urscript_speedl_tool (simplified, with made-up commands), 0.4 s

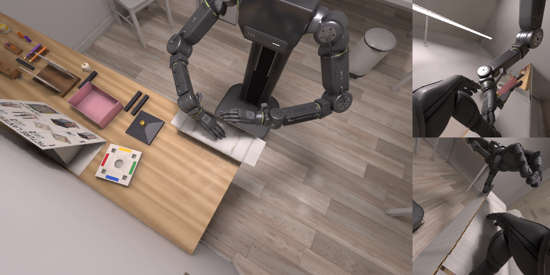R 3 938 429, 1 100 -2, 86 -2 -51, 81, tips 10 -31 88, 20 111 91, 4 123 91, -12 113 90, -29 99 77. L 85 845 438, -80 60 4, 60 80 -3, 81, tips 13 10 103, 18 -89 104, 3 -90 106, -11 -90 102, -23 -88 86. Base. Camera 1734, -2 93 38, 100 2 0

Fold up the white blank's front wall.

right: speedl(in_tool([0.000, 0.000, 0.000, 0.00, 0.00, 0.00]), a=5)
right: rq_move(0)
right: set_thumb([0.000, 0.000, 0.000])
right: set_index([0.000, 0.000, 0.000])
right: set_middle([0.000, 0.000, 0.000])
right: set_ring([0.000, 0.000, 0.000])
right: set_little([0.000, 0.000, 0.000])
left: speedl(in_tool([-0.034, 0.009, 0.029, 0.00, 0.00, 0.00]), a=5)
left: rq_move(0)
left: set_thumb([0.000, 0.000, 0.000])
left: set_index([0.000, 0.000, 0.000])
left: set_middle([0.000, 0.000, 0.000])
left: set_ring([0.000, 0.000, 0.000])
left: set_little([0.000, 0.000, 0.000])
set_base([0.000, 0.000, 0.000])
